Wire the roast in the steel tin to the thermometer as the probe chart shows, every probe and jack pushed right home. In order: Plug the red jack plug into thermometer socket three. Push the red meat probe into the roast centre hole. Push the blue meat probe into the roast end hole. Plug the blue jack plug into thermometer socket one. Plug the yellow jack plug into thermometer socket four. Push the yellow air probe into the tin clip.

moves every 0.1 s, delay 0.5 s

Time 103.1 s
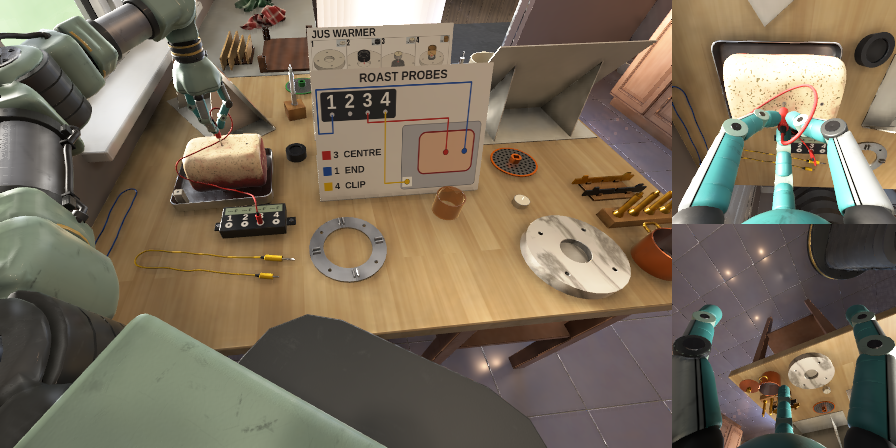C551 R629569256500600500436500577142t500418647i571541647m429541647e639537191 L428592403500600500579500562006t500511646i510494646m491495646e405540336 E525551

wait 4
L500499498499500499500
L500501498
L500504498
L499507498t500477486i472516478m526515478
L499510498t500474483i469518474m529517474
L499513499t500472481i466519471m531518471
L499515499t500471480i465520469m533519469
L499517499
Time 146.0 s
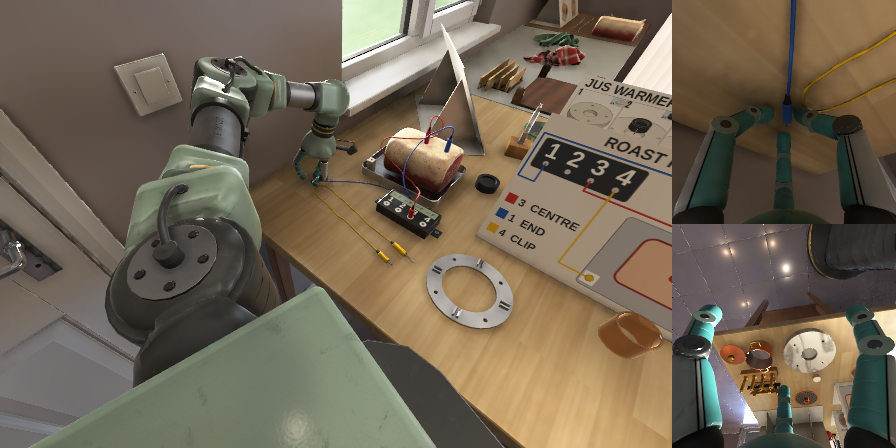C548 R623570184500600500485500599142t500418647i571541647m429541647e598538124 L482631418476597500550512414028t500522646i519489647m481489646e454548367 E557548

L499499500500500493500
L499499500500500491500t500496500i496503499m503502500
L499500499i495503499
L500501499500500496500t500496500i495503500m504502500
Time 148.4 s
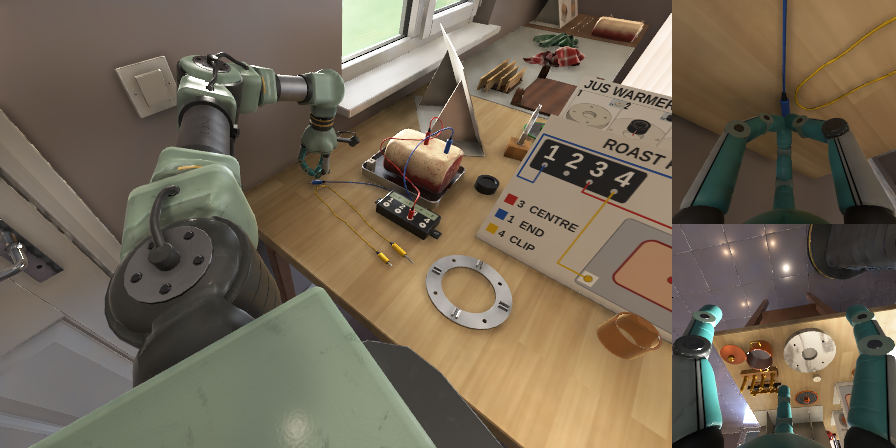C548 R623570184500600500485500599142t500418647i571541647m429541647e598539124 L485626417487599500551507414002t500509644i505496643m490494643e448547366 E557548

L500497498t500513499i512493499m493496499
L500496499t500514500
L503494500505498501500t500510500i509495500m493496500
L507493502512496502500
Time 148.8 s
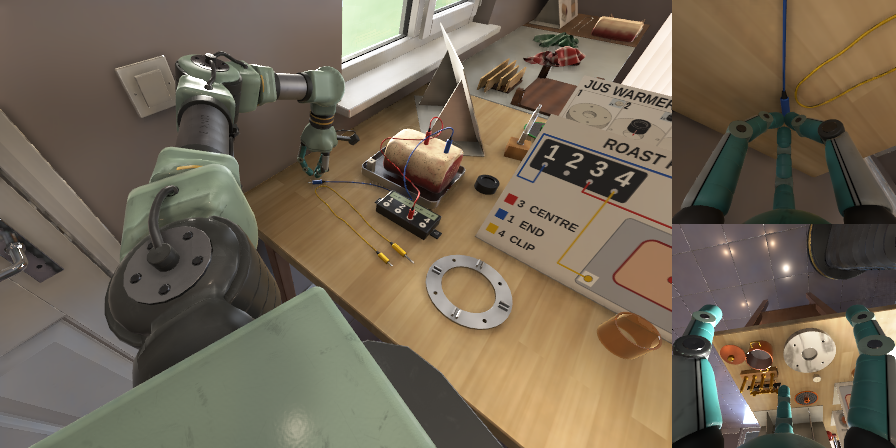C548 R623570184500600500485500599142t500418647i571541647m429541647e598539124 L485625417487599500551507414003t500508647i506496647m489494647e448547366 E557548

L510494502518494503500i502499500
L511497502521494503500
L509506501516495502500
L505516500509498501500
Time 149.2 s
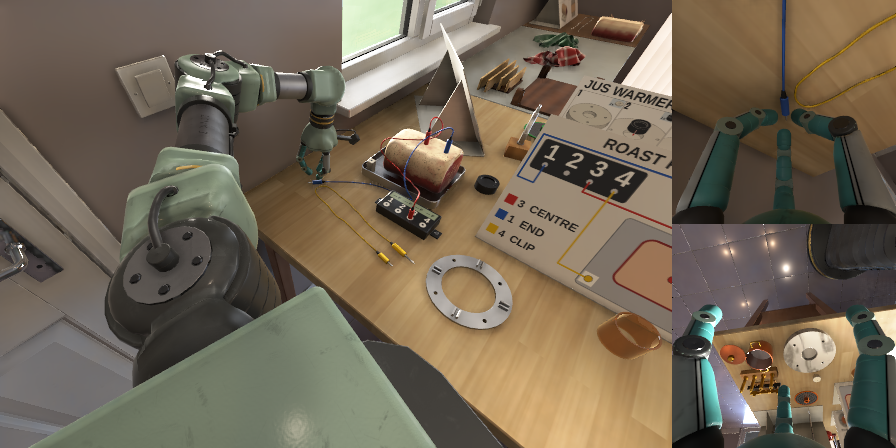C548 R623570184500600500485500599142t500418647i571541647m429541647e598539124 L485625417486599501551508414024t500521647i517490646m483490646e448546366 E557548

L501520499
L499516499
L497508496
L494502493
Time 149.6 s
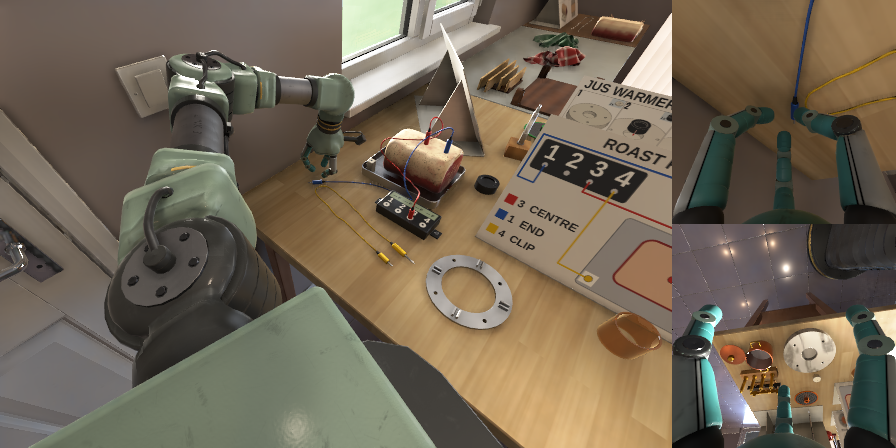C548 R623570184500600500485500599142t500418647i571541647m429541647e598539124 L489624419482596523556529423027t500522647i519489646m482490647e446546365 E557548

L491499490
L490498489
L490498489
L491498489
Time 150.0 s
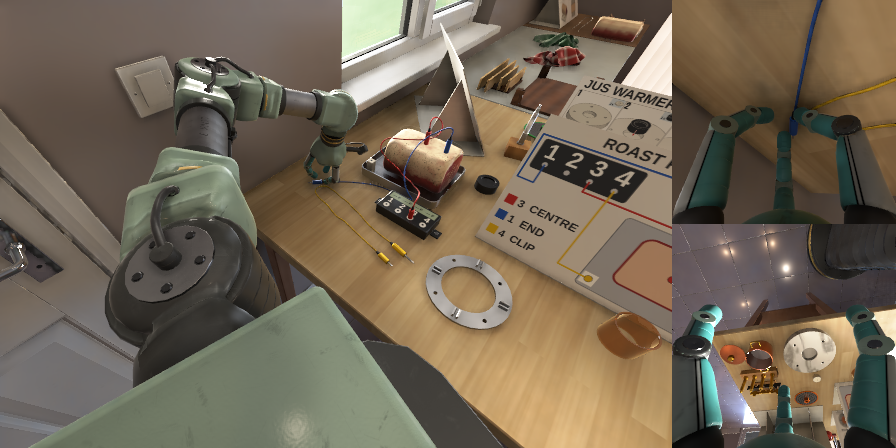C548 R623570184500600500485500599142t500418647i571541647m429541647e598539124 L489631418481595525557531424027t500522647i519489646m482490647e447548365 E557548

L493495492
L496490496499500500500
L499484502494499499500
L501481507487499498500
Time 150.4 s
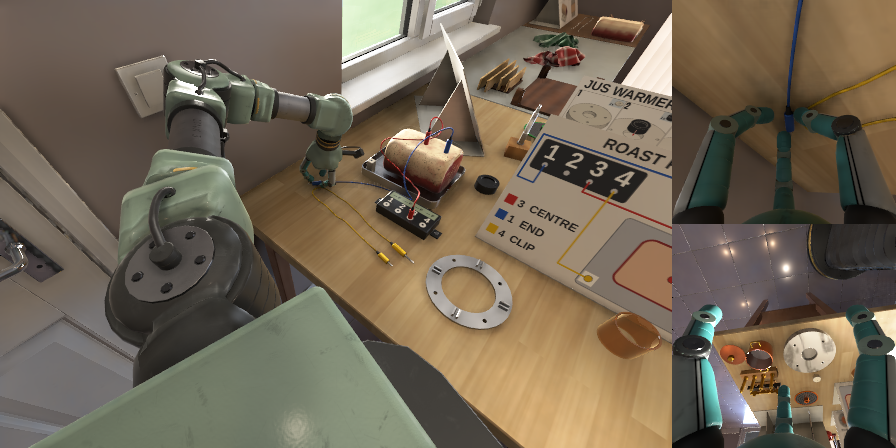C548 R623570184500600500485500599142t500418647i571541647m429541647e598539124 L486631415481595525557531424027t500522647i519489646m482489647e442548364 E557548

L501483510482499497500
L499488510482499496500
L498493506486499497500
L498496502492499498500
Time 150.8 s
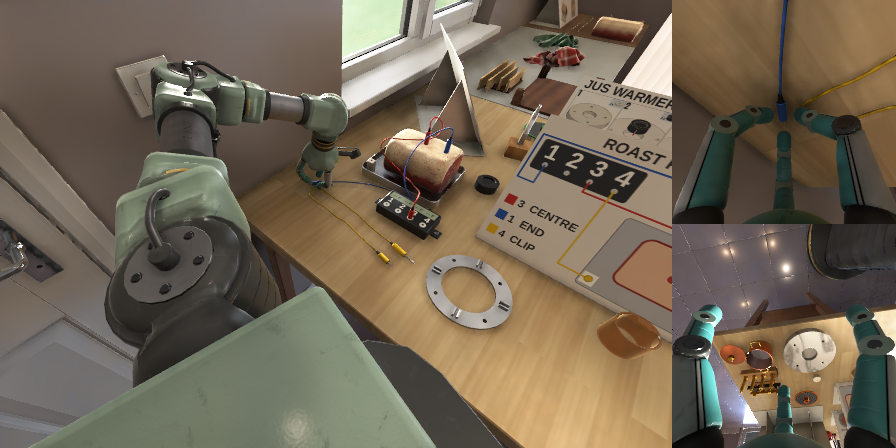C548 R623570184500600500485500599142t500418647i571541647m429541647e598539124 L484628413482596523557529423027t500522647i519489646m482489647e440548363 E557548

hold
hold
L499498499500500500500
hold
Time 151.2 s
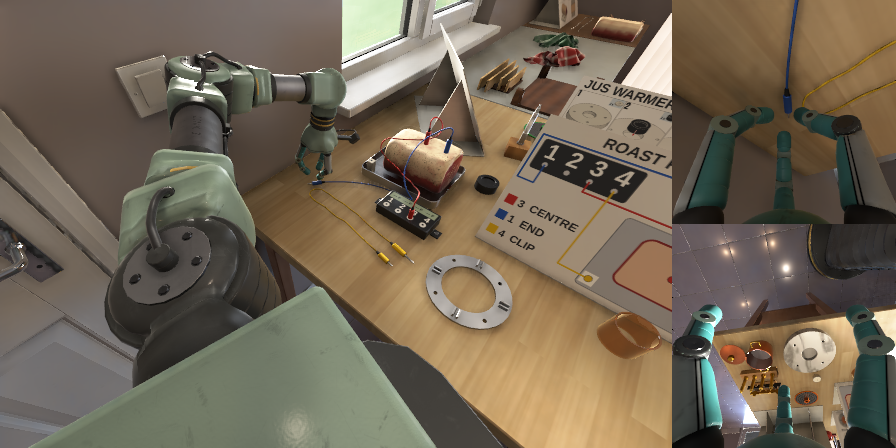C548 R623570184500600500485500599142t500418647i571541647m429541647e598539124 L484624416486599501559510420027t500522647i519489646m482489647e446547365 E557548

hold
L499504496500496500500
L498509494500492500500
L497512495500493500500
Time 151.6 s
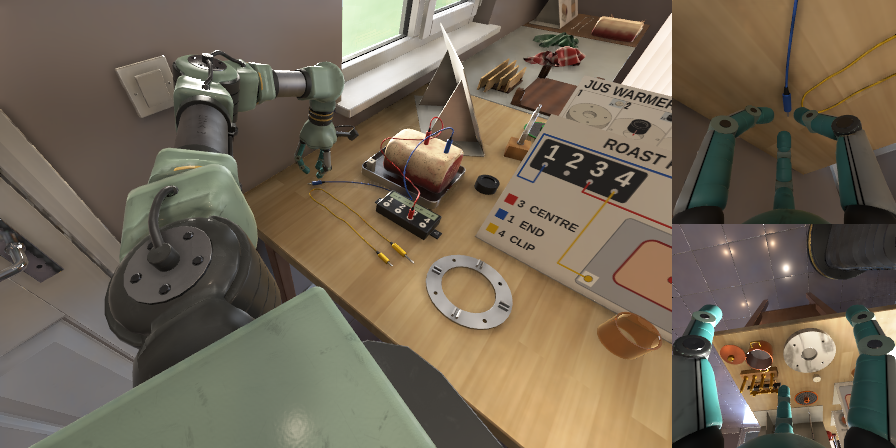C548 R623570184500600500485500599142t500418647i571541647m429541647e598539124 L484623417486599499559507420027t500522647i519489646m482489647e448547366 E557548

L498511497500496500500
L500510499
L502509499
L503507500
L504505500
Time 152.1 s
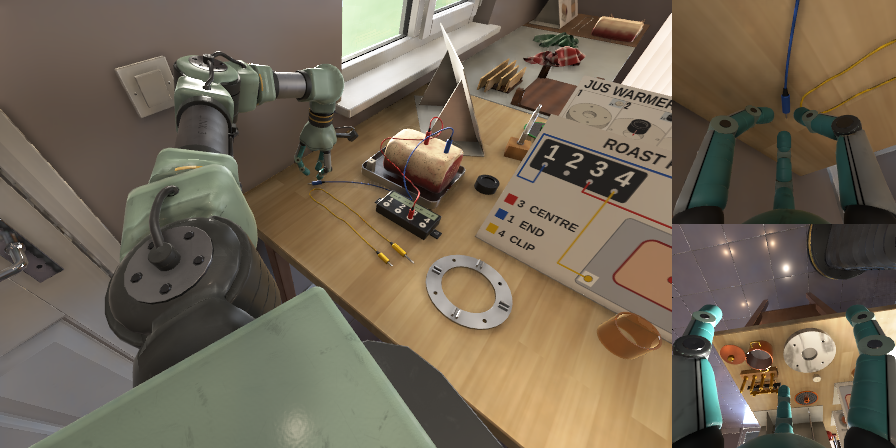C548 R623570184500600500485500599142t500418647i571541647m429541647e598539124 L484626415486599497564507423027t500522647i519489646m482489647e447547366 E557548

L503503500
L502502499t500496500i497502500m504502500
L501502499t500495500i496502500
L500502499t500495500i496502500m504503500
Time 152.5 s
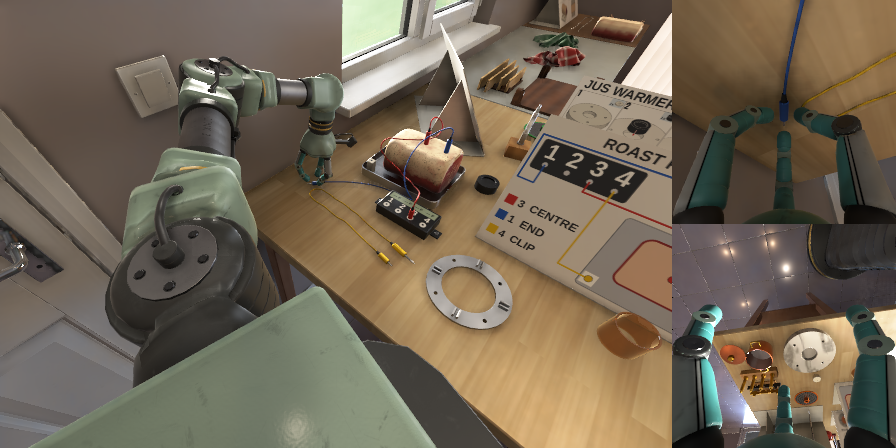C548 R623570184500600500485500599142t500418647i571541647m429541647e598539124 L484630415486599497565507425027t500522647i519489646m482489647e449549366 E557548

L500503499t500495500i496502500m500500499
Lt500495500i496502500m500500499
L501503499t500495500i496503500
Lt500499500i496503500m499500500
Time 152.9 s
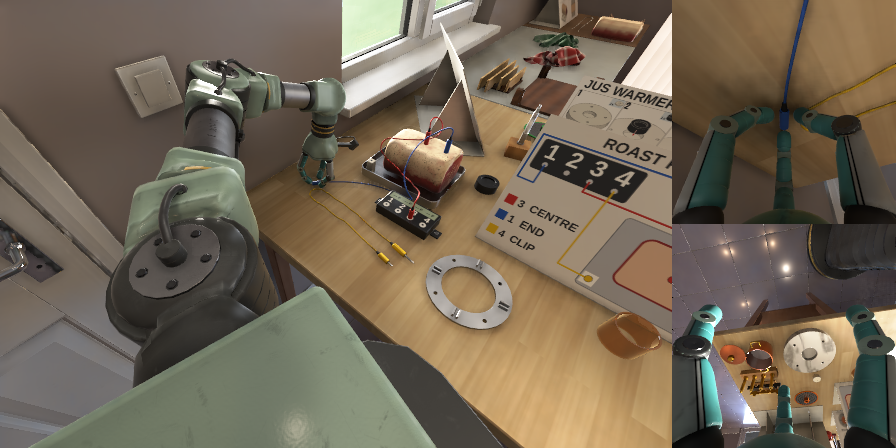C548 R623570184500600500485500599142t500418647i571541647m429541647e598539124 L485632416486599497565507425024t500520647i518490646m482490647e450549367 E557548

Lt500497498i497502498m504503499
Lt500492495i490507493m511507495
Lt500486493i484510489m518511491
Lt500486493i483511489m520512490
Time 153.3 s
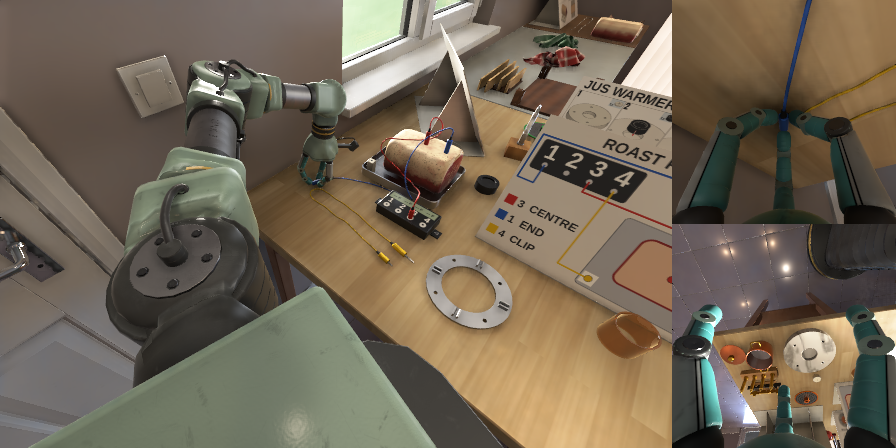C548 R623570184500600500485500599142t500418647i571541647m429541647e598539124 L485632416486599497565507425018t500514647i513492647m482489646e451549367 E557548

L499499500t500486493m518511491e502497501
L500495500m517510491
L500490500m515509492
L499487499t500488494i488511492m507504497
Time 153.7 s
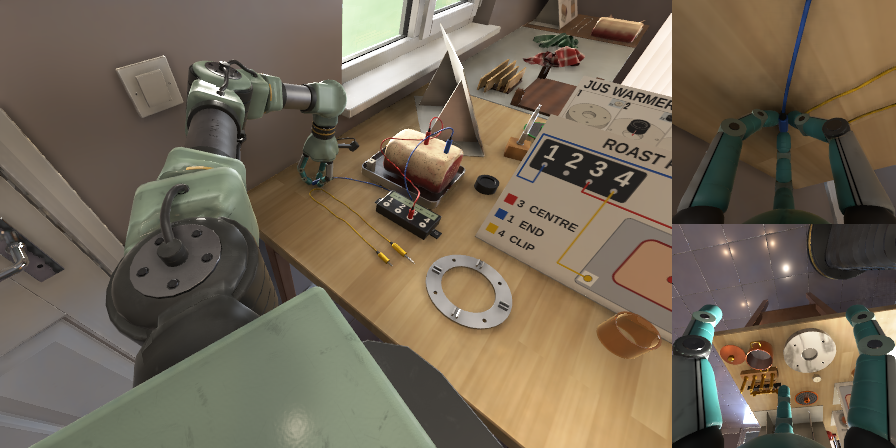C548 R623570184500600500485500599142t500418647i571541647m429541647e598539124 L485632416486599497565507425015t500512646i511493646m482489646e451549367 E557548

L499483499t500491495i493512494m501500500
L499483498i496513495m499499501
L499487499i496514495
Lt500494497i499512497m500500499
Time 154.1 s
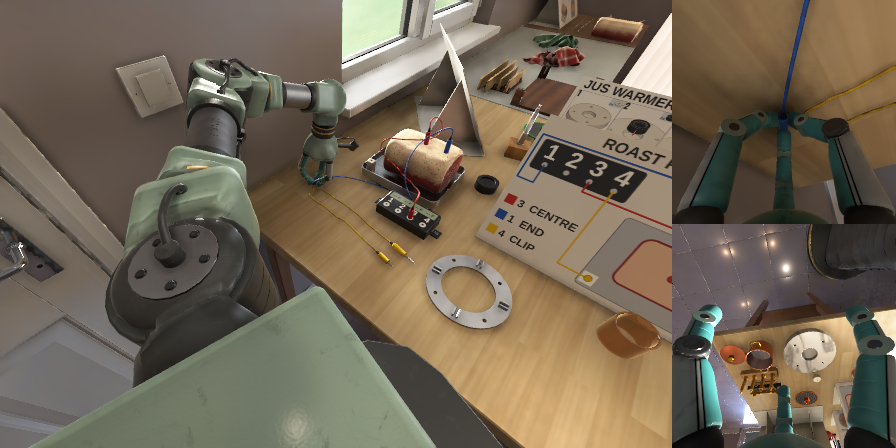C548 R623570184500600500485500599142t500418647i571541647m429541647e598539124 L485631416486599497565507425008t500511646i508491645m489494643e451548367 E557548

Lt500495497i501510497m499500500
Li500509497
Lt500497499i494503497
hold
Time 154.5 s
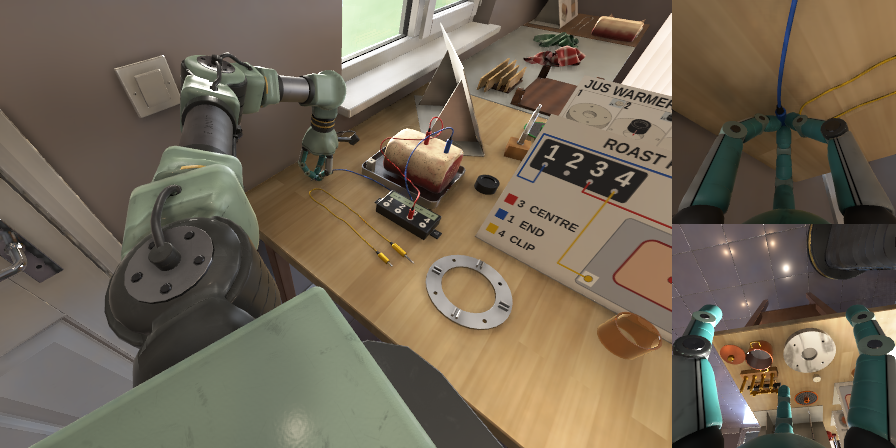C548 R623570184500600500485500599142t500418647i571541647m429541647e598539124 L485626416486599497565507425005t500510645i506491645m491495643e449547366 E557548

hold
hold
hold
L500499499
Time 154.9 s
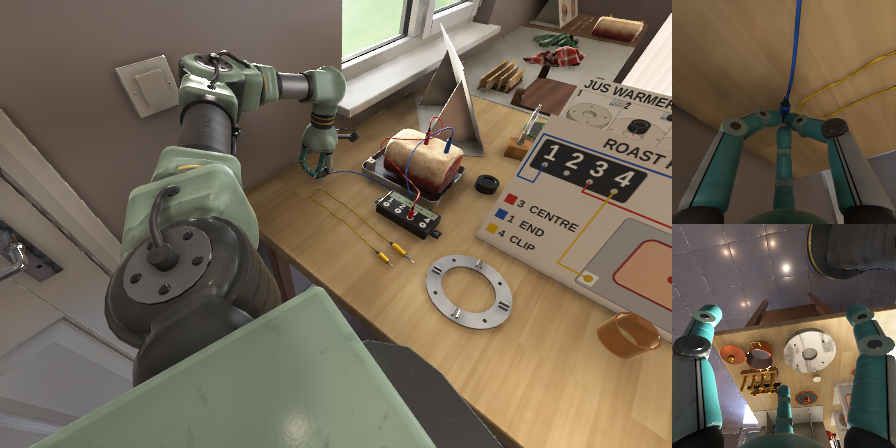C548 R623570184500600500485500599142t500418647i571541647m429541647e598539124 L485626416486599497565507425006t500509645i511496645m490495643e449547366 E557548

L500503499i497504497
L500508498
L500510498
L500510499
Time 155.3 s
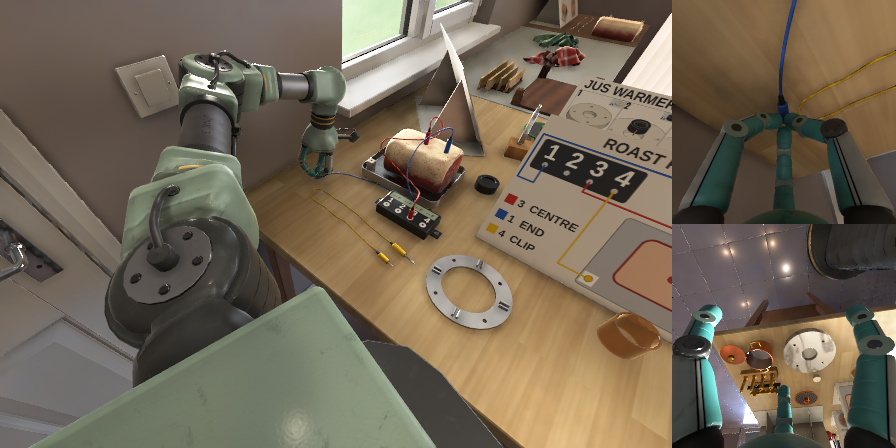C548 R623570184500600500485500599142t500418647i571541647m429541647e598539124 L485626416486599497565507425004t500509645i508494645m490495643e449547366 E557548

L499508500
L499506499
Lt500501499i500502499m497498501
L500500498t500508501i506498501m494496503
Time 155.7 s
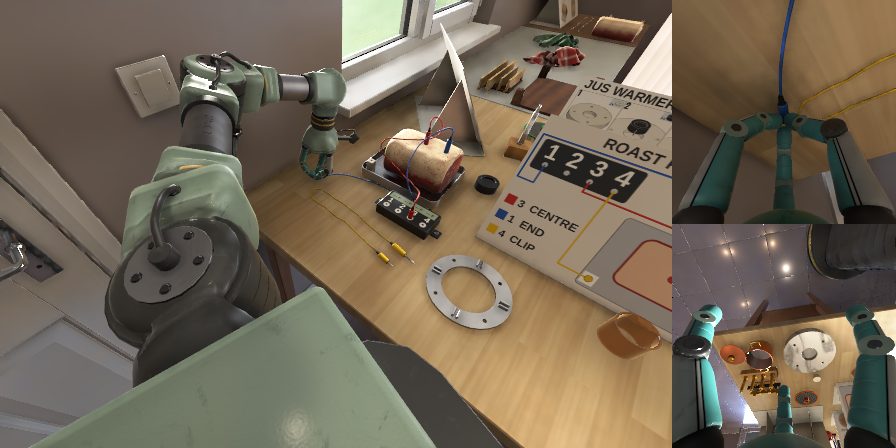C548 R623570184500600500485500599142t500418647i571541647m429541647e598539124 L485628415486599497565507425004t500509645i508494645m490495643e450547366 E557548

Lt500512502i511496502m492495504
L499499499t500511502i510495502m493496503
hold
hold
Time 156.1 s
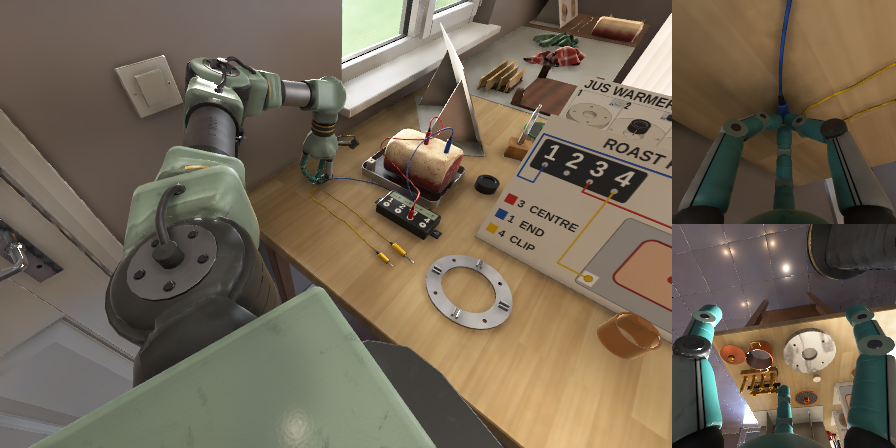C548 R623570184500600500485500599142t500418647i571541647m429541647e598539124 L485631416486599497565507425004t500509645i508494645m490494643e451548367 E557548

L500494499
L500489499
L501485499
L502485499
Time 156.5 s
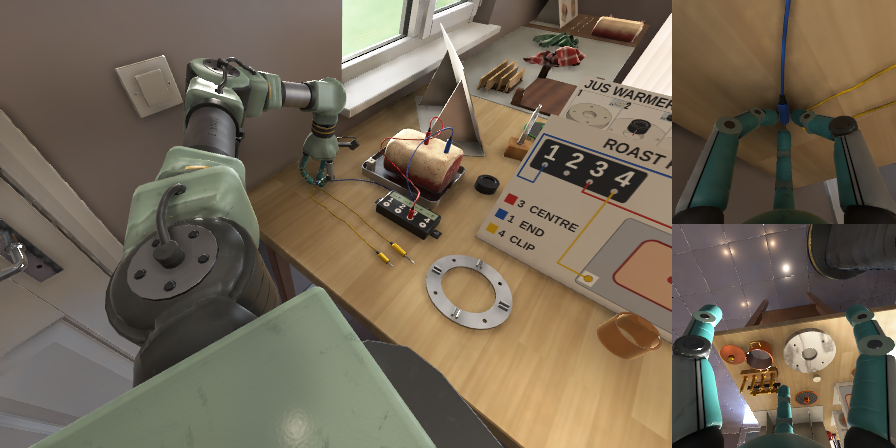C548 R623570184500600500485500599142t500418647i571541647m429541647e598539124 L485631416486599497565507425025t500521647i517490646m482490646e451548367 E557548

L504488500
L505490500
L505493500
L503496500
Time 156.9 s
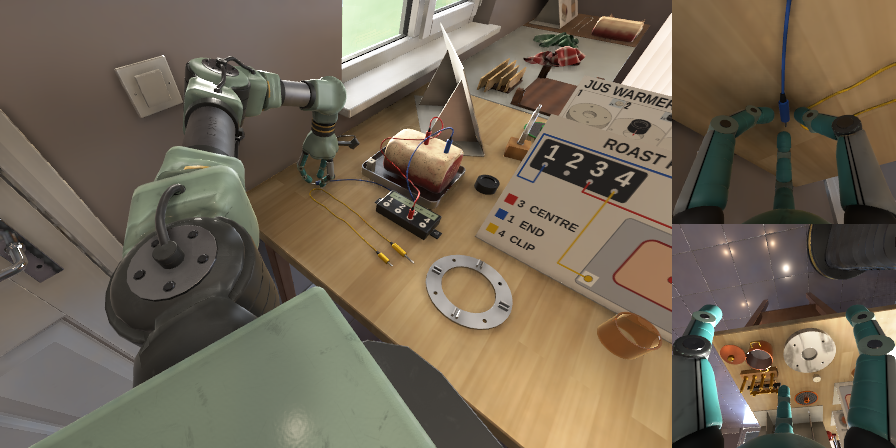C548 R623570184500600500485500599142t500418647i571541647m429541647e598539124 L485629416486599497565507425028t500522647i519489646m481489647e450548366 E557548

hold
hold
hold
L498500498501497496500
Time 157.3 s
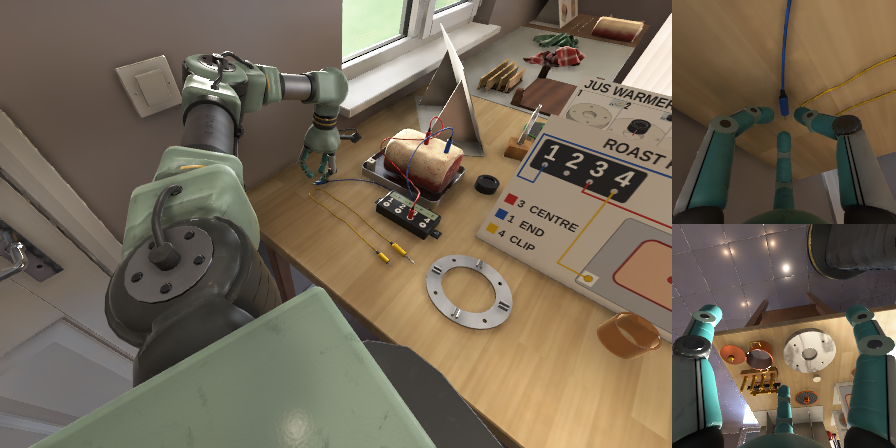C548 R623570184500600500485500599142t500418647i571541647m429541647e598539124 L487625416486599497565507425028t500522647i519489646m481489647e451547367 E557548

L497502498502495492500
L496507498503494490500
L497510499502495491500
L499510500501496495500
L501509500
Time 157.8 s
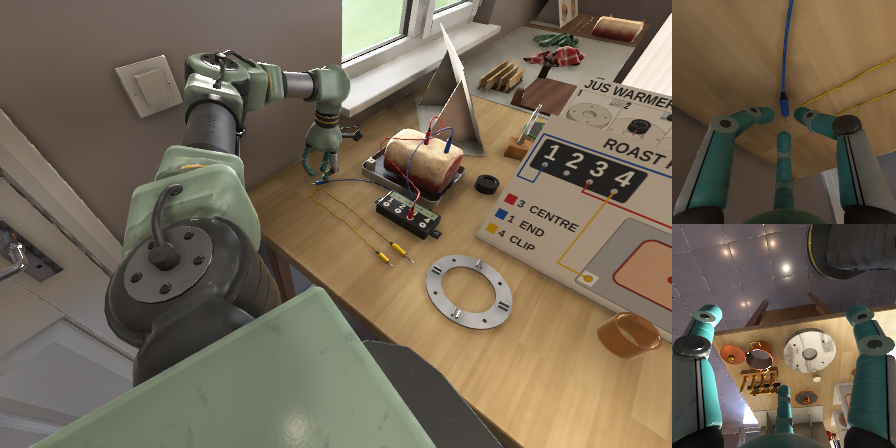C548 R623570184500600500485500599142t500418647i571541647m429541647e598539124 L488625416486599497565507425028t500522647i519489646m481489647e451547367 E557548

L502507500
L501505499
L500504499
L500503498
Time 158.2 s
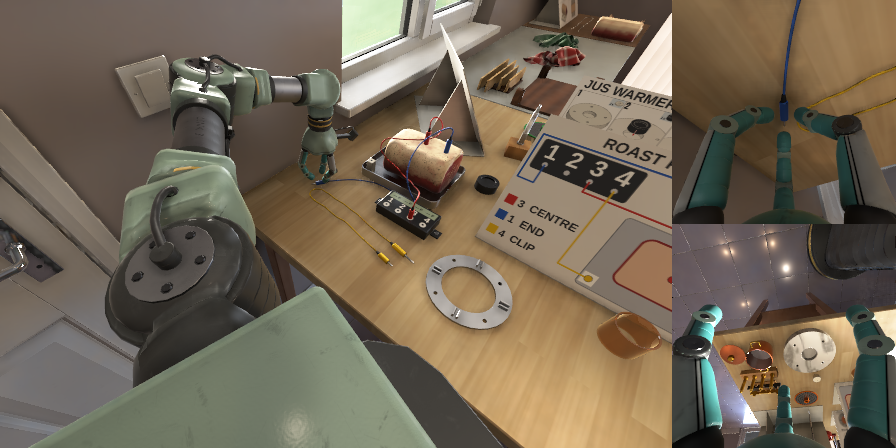C548 R623570184500600500485500599142t500418647i571541647m429541647e598539124 L487628416498600499571501430028t500522647i519489646m481489647e445548365 E557548

L500502499
hold
hold
L501502499500500502500
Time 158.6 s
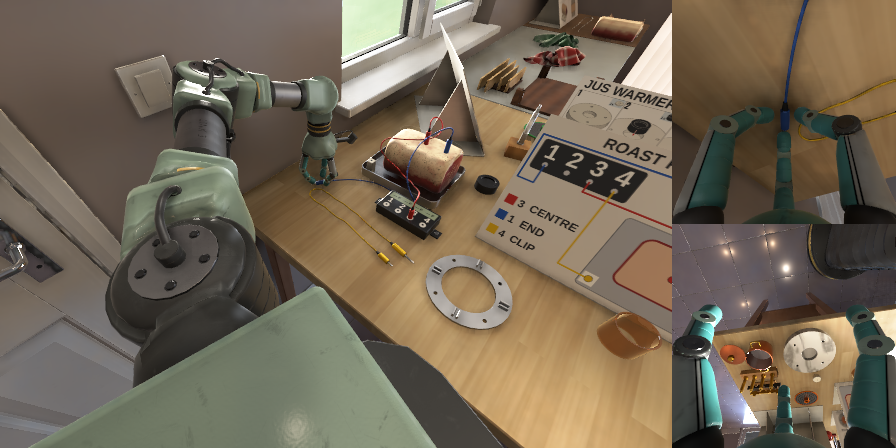C548 R623570184500600500485500599142t500418647i571541647m429541647e598539124 L488631416498600499572501431028t500522647i519489646m481489647e446549365 E557548

L501502499499500503500t500495500i497502500m499500501
L501502499499500503500i496502500
Lt500495500i496502500
Lt500495500i496502500
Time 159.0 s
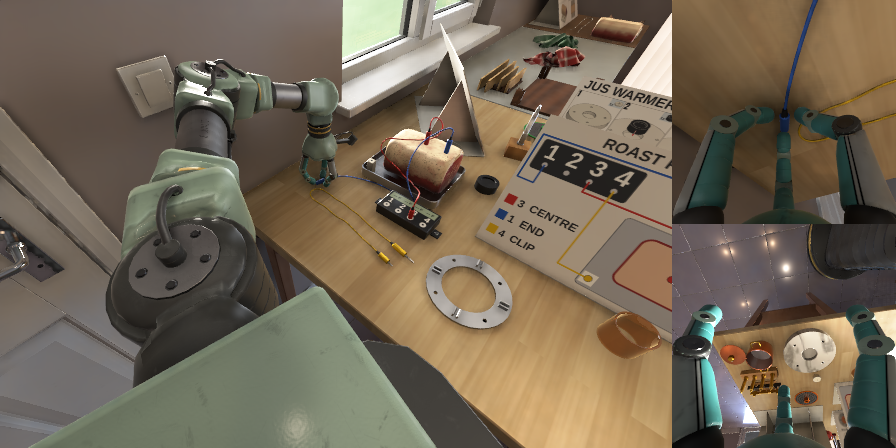C548 R623570184500600500485500599142t500418647i571541647m429541647e598539124 L488632417498600499572501431028t500522647i519489646m481489646e447549366 E557548

Lt500495500i496502500
Lt500495500i496502500
Lt500500499i496502500
Lt500498499i499501499m500501500
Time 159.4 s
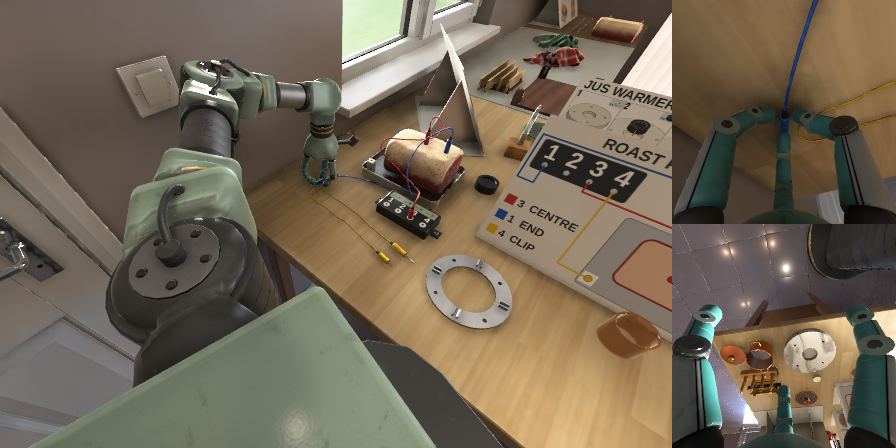C548 R623571184500600500485500599142t500418647i571541647m429541647e598539124 L488632416494600498572503431023t500518647i516491646m481488646e449549366 E557548

Lt500494497i495503497m504504498
Lm505504498
hold
hold
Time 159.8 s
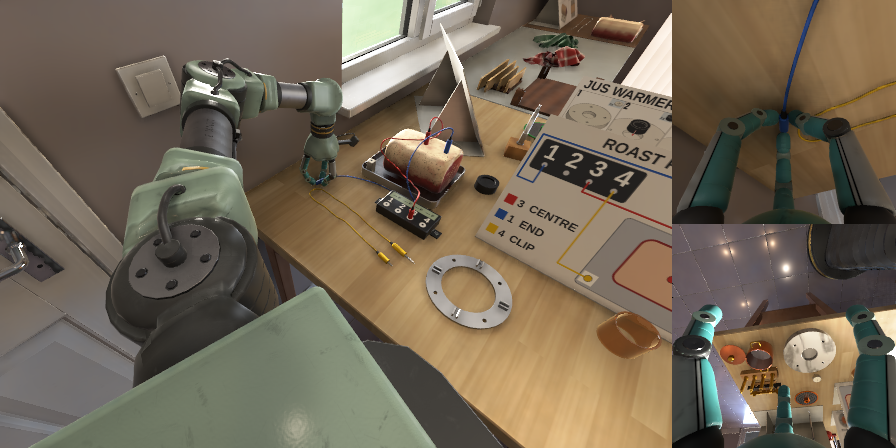C548 R623570184500600500485500599142t500418647i571541647m429541647e598539124 L488632416494600498572503431018t500514647i512492647m481488646e449549367 E557548

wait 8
Lt500492497i491506495m509506497
L500500499t500487493i485510490m515510493
L500499499t500485492i483511488m518511491
L500497499
L500495500i483511489m515509493
L500494500t500486492i485513489m509506496
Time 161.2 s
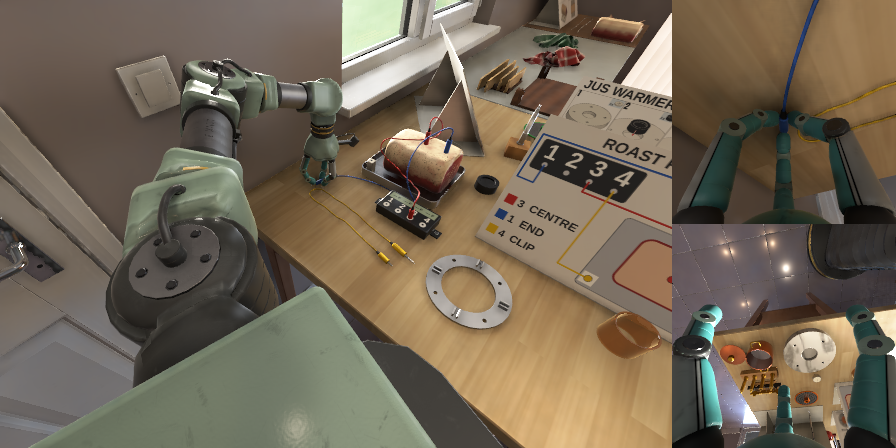C548 R623570184500600500485500599142t500418647i571541647m429541647e598539124 L488632416494600498572503431016t500513647i511493646m481488645e449549366 E557548

L500491499t500490495i492512494m502501500
L499488499
L499487499i493513494m503501499
L499487499
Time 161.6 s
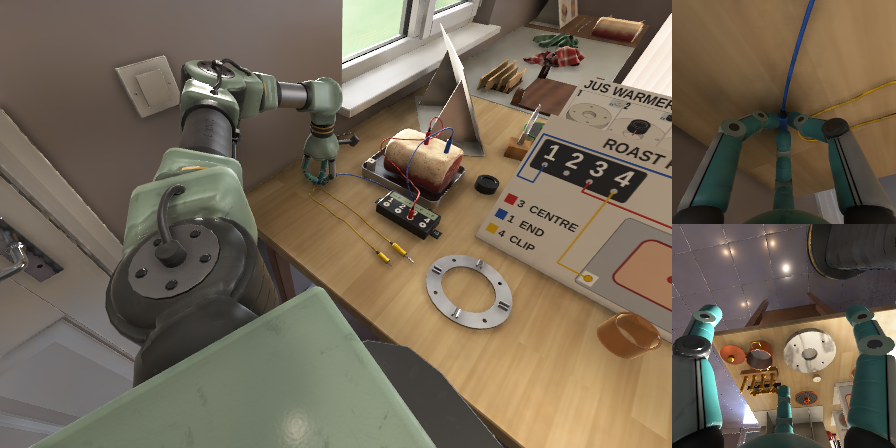C548 R623570184500600500485500599142t500418647i571541647m429541647e598539124 L488631416494600498572503431009t500511646i509492645m488493643e449549366 E557548

L500489498i493514493
L499491499
hold
Lt500489494i493515493m502500499
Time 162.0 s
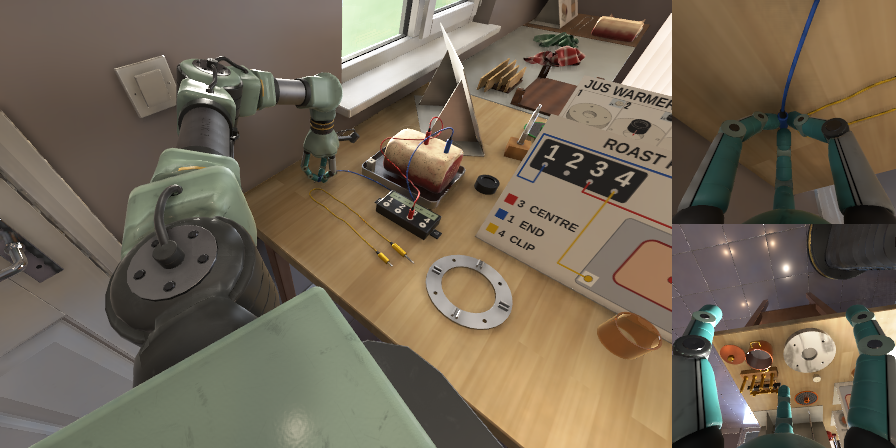C548 R623570184500600500485500599142t500418647i571541647m429541647e598539124 L488628416494600498572503431009t500512646i509492645m488493644e447548366 E557548

L500498499
hold
Lt500488494m501499500
hold
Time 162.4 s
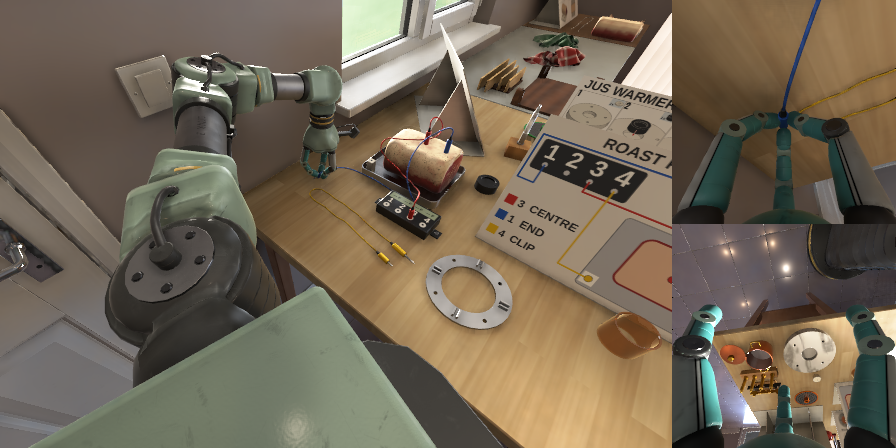C548 R623570184500600500485500599142t500418647i571541647m429541647e598539124 L488625416495600498572503431009t500512646i509492645m488493644e447547365 E557548

L500495498500502500500t500485491i488517489m505502497
L500487498501507500500t500483490i486519487m507504496
L500473497502514499500t500482490
L501456497504524499500i486520486
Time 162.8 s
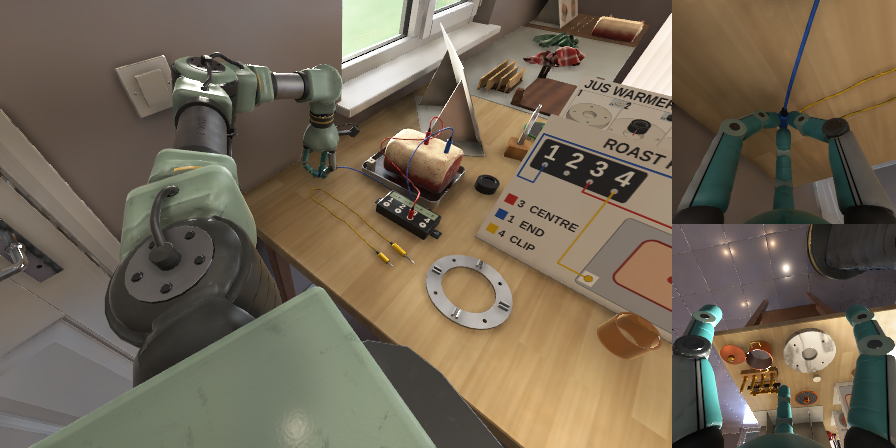C548 R623570184500600500485500599142t500418647i571541647m429541647e598539124 L488625416494600498572503431009t500512646i510493645m488492643e447547365 E557548

L501442496505531499500
L502436495505535500500t501481489i485521485m508505496
L502435495505536501500t501479487i482522482m510506494
L502435495505536502500t501477485i480523480m512507493e496487497
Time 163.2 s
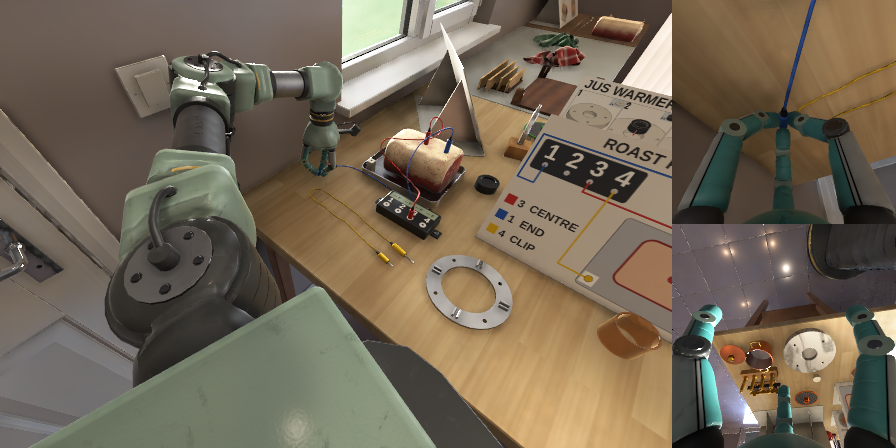C548 R623570184500600500485500599142t500418647i571541647m429541647e598539124 L488621416495600500566503425009t500512646i510493645m489492643e445546365 E557548

L503436495506536503500t501475484i478524478m513508491e500484499
L504438495506537504500t501476484m513507492e503484500
L505444493507538505500t501477486i480524479e504489501
L508455490507540506500e503491500
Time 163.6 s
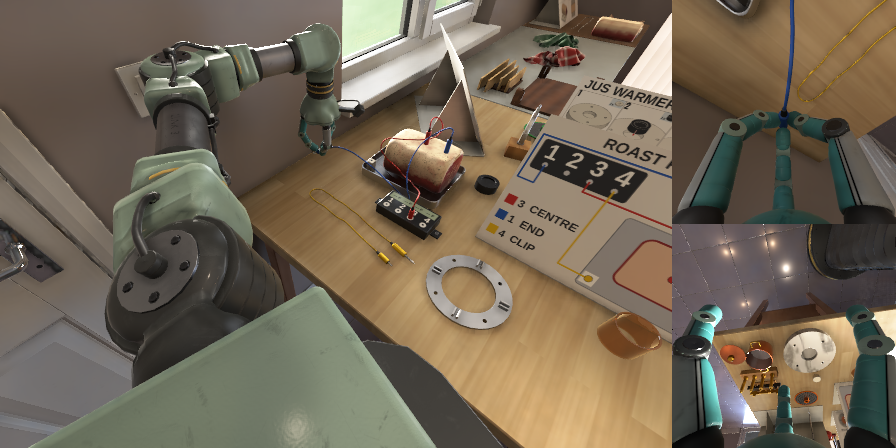C548 R623570184500600500485500599142t500418647i571541647m429541647e598539124 L489599415497600508529509405009t500512646i510493645m489492643e439543363 E557548

L510467487508541508500
L512478485508541509500t501477486m512507493
L513485485508541510500
L514490484508541510500
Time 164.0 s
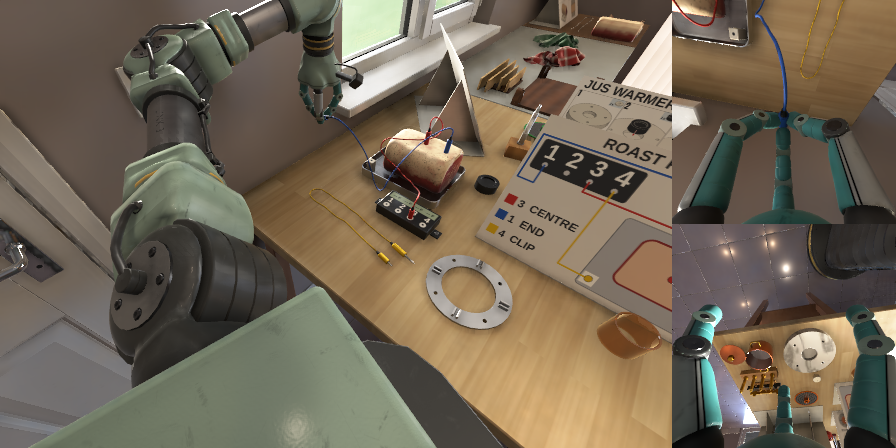C548 R623570184500600500485500599142t500418647i571541647m429541647e598539124 L491576413499598518481517403008t500511646i510493645m489492643e438538362 E557548

L515494483508541511500t501477485i480525479m511506493
L516496482509540512500
L516498482509540514500t501477486m510506494
L516498482509540515500
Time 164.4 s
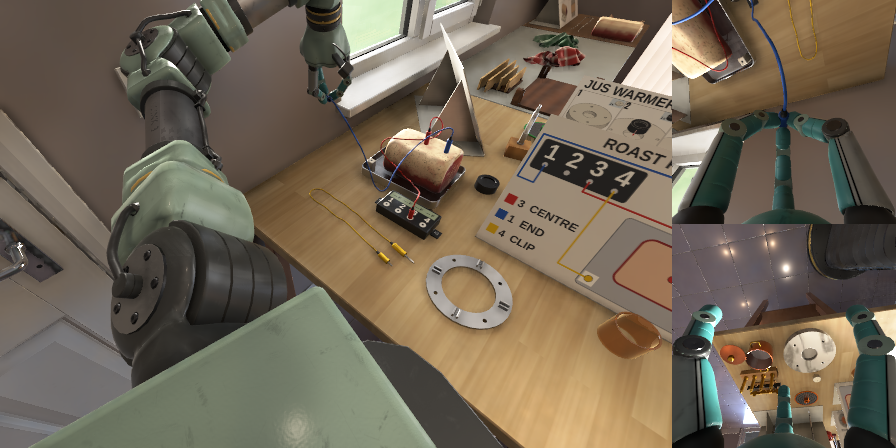C548 R623570184500600500485500599142t500418647i571541647m429541647e598539124 L495567409501596528433521429008t500511646i510493645m489493644e437537362 E557548

L516499482510539516500t501477485i481526479
L516499482510539516500t501477485m509506494
L516499482510538517500t501477485
L516499482510538518500t501477485i480525479
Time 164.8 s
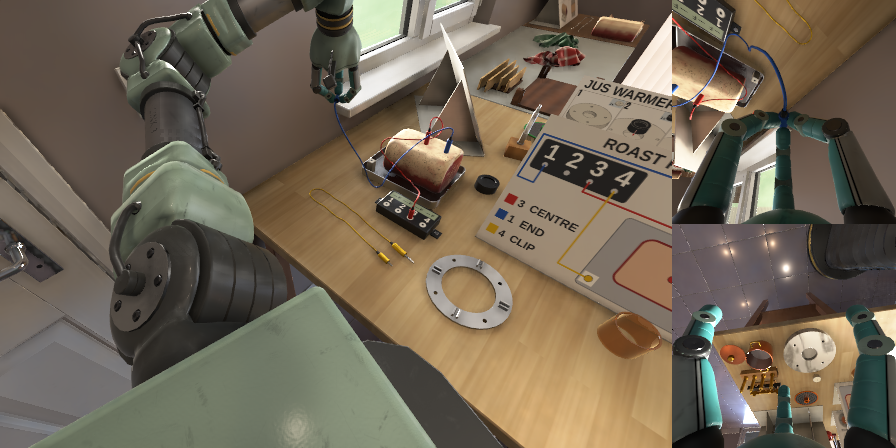C548 R623570184500600500485500599142t500418647i571541647m429541647e598539124 L501565403504592538404514476008t500511646i510493645m489493644e437538362 E557548

L516499482511537520500t501478487i481524481m507505496
L516499482511536521500t502482489i485520486m503503498
L516499482511536522500t502482489i486520486m502503498
L515501483512535522500t502481489i484520485m501502499
